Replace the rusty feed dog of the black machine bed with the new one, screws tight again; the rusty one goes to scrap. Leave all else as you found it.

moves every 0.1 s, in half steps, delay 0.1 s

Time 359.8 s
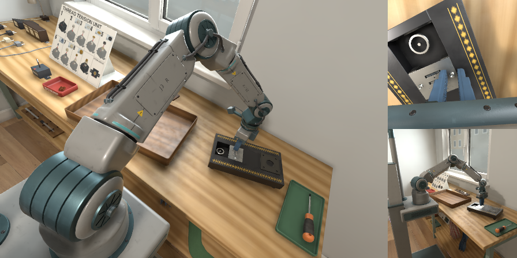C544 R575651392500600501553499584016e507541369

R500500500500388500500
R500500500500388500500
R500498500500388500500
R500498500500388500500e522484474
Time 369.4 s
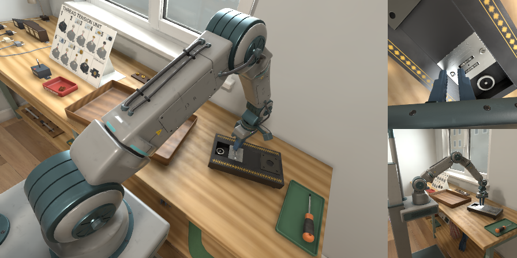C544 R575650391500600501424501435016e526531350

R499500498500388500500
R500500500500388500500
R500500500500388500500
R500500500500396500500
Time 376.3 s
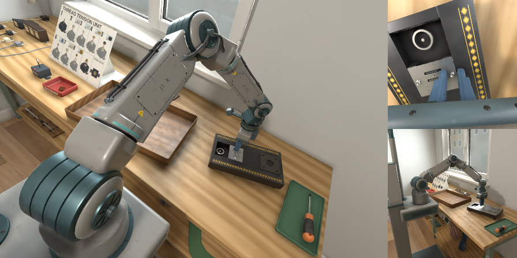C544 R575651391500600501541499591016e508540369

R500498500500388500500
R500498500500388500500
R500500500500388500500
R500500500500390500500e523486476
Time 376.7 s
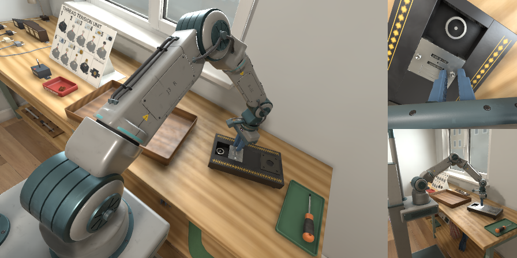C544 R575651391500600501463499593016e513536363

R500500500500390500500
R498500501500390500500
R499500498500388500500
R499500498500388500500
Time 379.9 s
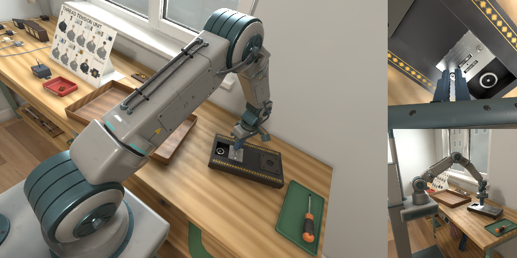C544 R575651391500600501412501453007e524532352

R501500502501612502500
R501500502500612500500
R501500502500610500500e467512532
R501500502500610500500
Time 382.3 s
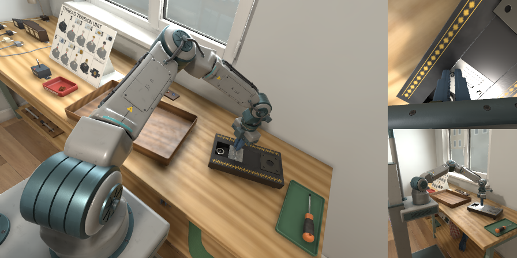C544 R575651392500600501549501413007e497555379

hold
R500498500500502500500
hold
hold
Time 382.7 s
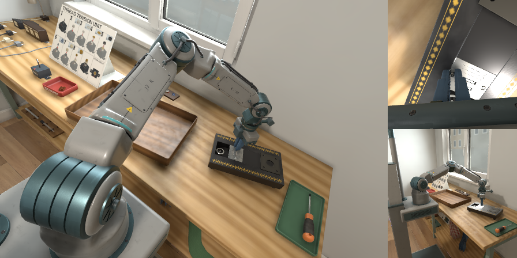C544 R575651392500600501530501405007e496555380

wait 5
R500498500500500500528
hold
hold
hold
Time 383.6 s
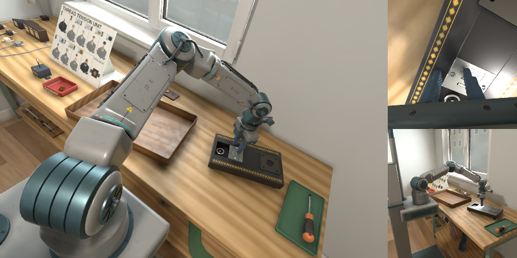C544 R575651392500600501530501405035e496555380

R499496498
R499488498
R500478500
R500472500
R500474500500476500500
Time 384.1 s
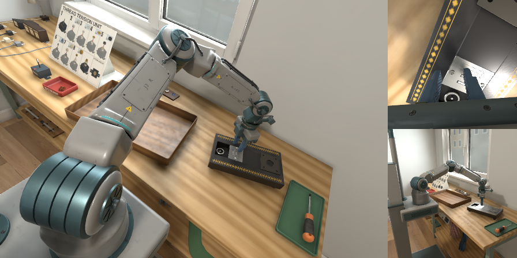C544 R575649391500600501530501405035e496554379

R500486500500432500500e502482493
R500496500500398500500e509480490
R500500500500386500500
R500500500500386500500
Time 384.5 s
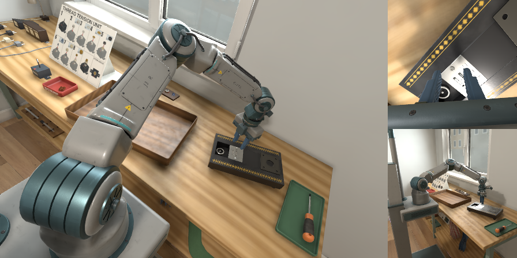C544 R575645392500600501566500425035e496550378

R499500498500386500500e516478485
R500500500500384500500
R500500500500384500500
R500498500500384500500
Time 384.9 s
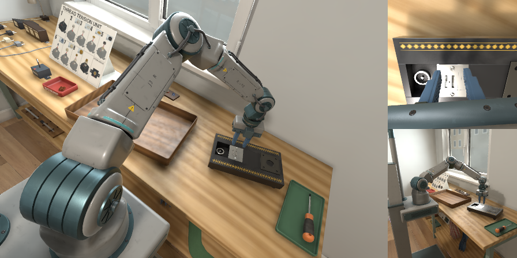C544 R575645391500600501600500497035e500545374

R500498500500386500500e519478482
R511490483504416500500
R532472455513472501500
R553460432519516503500
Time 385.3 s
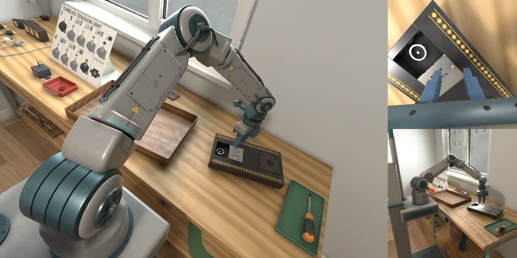C544 R575645391500600501578499563035e504539370

R565460430520530503500
R573470439520532503500
R581478445523532504500e565498451
R590486450523532504500
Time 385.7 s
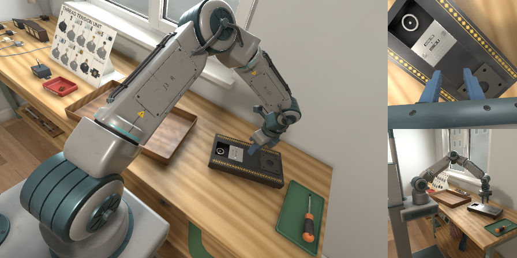C544 R586638379500599514582492556035e515532359

R597494456522532502500
R599496461520532503500
R602498460520530503500
R600498459522530502500
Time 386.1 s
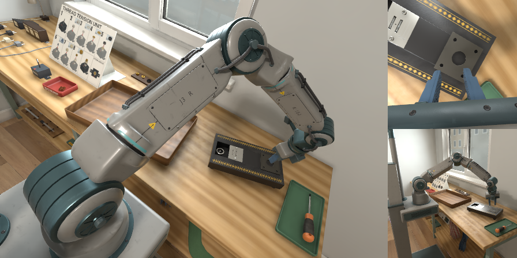C544 R605635369502596529593487534035e530536349

R597498458522530502500
R586496451522532502500e556538446
R571498444522532502500
R549498434522532502500
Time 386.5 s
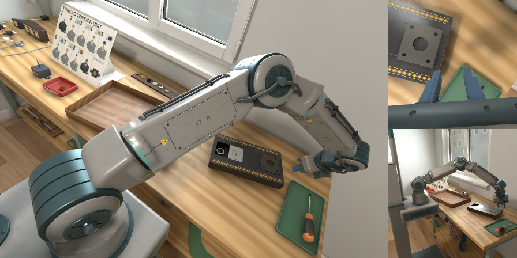C544 R628634359508590544599487508035e544544338

R530496424522532502500
R511496412522532502500
R495496405522530502500
R486496398522530502500e507470446
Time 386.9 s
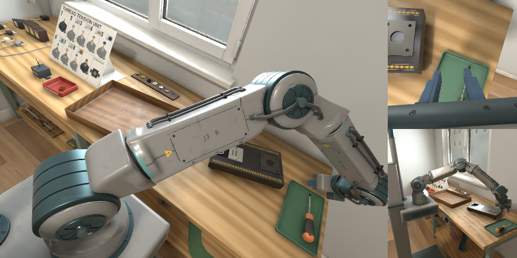C544 R635634343518582554598490483035e549544326

R481496396521530505500
R480498400520530503500
R482498410519526503500
R487498434514518503500
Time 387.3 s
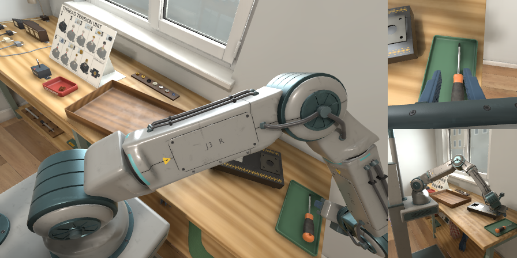C544 R632633322529573561592496461035e551538314

R494498468
R497500493500502500500
hold
hold
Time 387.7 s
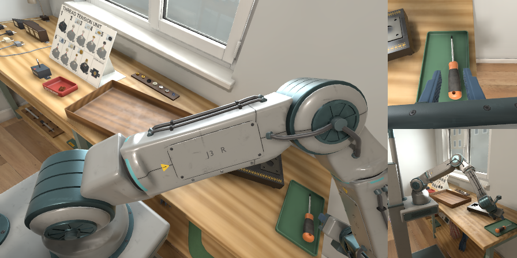C544 R631633313533570563589500454035e551536309

R512530519
R522560541500502500500
R527578552e524564523
R525576546
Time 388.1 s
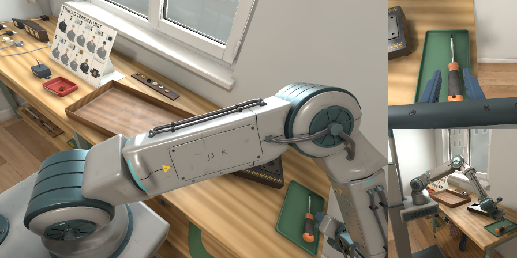C544 R633639317533570563588500453035e553541310

R518570534
R511564523
R507554512
R503544507
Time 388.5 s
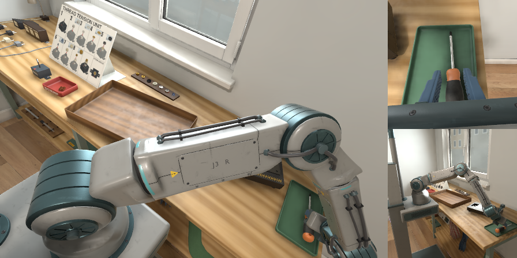C544 R637654325534570563588500453035e557553313

R503524501
R500508500
hold
hold
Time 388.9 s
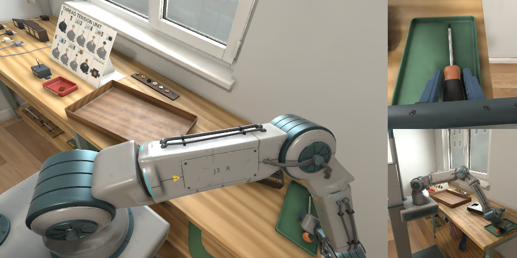C544 R637659326534570563588500453035e559557312

R500500500500500500465
hold
hold
hold
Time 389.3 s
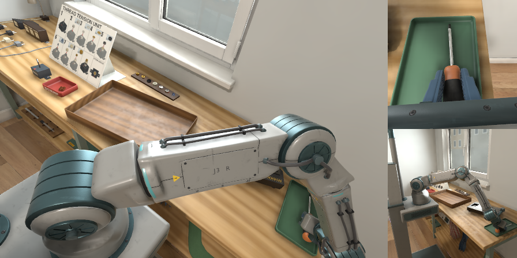C544 R637660326534570563588499453027e559557312

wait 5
R500502500
hold
hold
R494462507492494497500
R485422512486486492500e472434532
R480406521480480488500e462424545
R475424525477476490500
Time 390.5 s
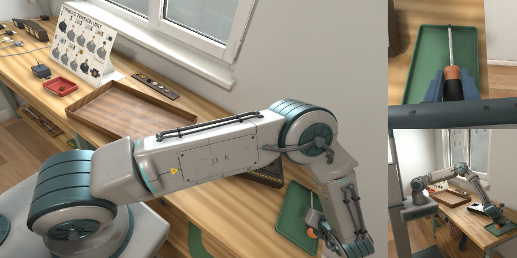C544 R636652327533572561590495457027e556551315

R476438527474476489500
R477442528473474487500
R476448533475474486500
R480454538474474489500
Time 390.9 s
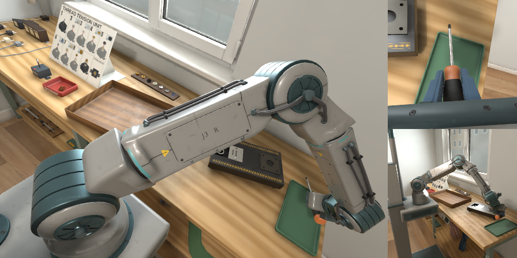C544 R630637333530580552595479478027e547538324

R481460544474476489500
R484464547473476487500
R484470553475474486500
R488474556475474486500
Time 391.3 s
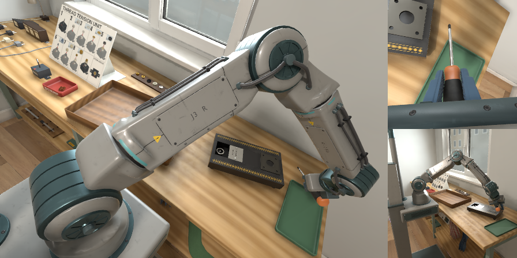C544 R626629342529586541595468500027e538531333

R489478560473476487500
R490480562473476487500
R485482562476474488500e458502553
R481484557476474488500
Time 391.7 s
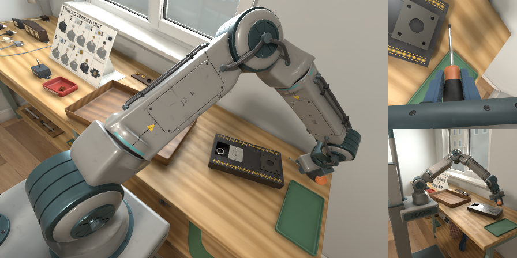C544 R624624355531590531589461523027e530529343

R477484552473476487500
R472482550473476487500
R464484546475476486500
R460484539475476486500
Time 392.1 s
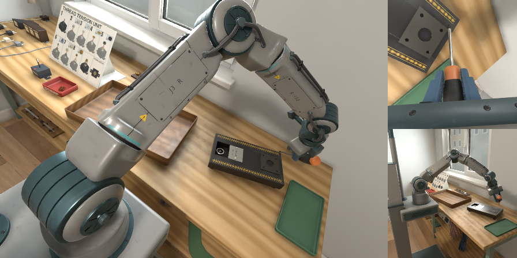C544 R619622364535591521581460543027e521529353

R454484535473474487500
R450482532473474487500
R444484528474476489500
R441486525474476489500
